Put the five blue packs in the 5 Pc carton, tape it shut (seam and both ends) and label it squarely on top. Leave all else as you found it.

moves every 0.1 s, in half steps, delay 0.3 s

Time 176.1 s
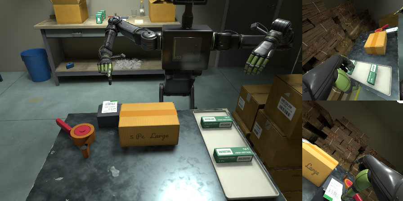C532 R442620501511570430512429431072t515488623i515606624m507544575r490540566l478539560e439576618 L609597470479598500566514573044t515483624i521424625m504424625r487423621l472421609e681584538

hold
hold
hold
hold
hold
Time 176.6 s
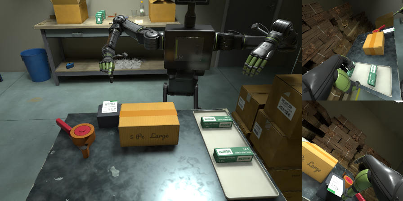C532 R442621506509570430508429430072t515488623i515606624m507544575r490540566l478539560e444576623 L607597468479598502569513571044t515483624i521424625m504424625r487423621l472421609e683584533

hold
hold
R500508498t500512502i499490502
R500520500t500514502i499489502
R498538500t500514501i500488501
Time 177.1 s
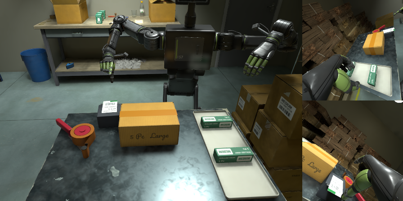C532 R443621506509570429509429430072t515488623i515606624m507544575r490540566l478539560e444576623 L608597468479598501569514571044t515483624i521424625m504424625r487423621l472421609e683584534

R496550500i500489500
R496556500502500500500i500490500
R496554500i500489500
R498542498t500501498i500489500
R498526498t500508499i500489499
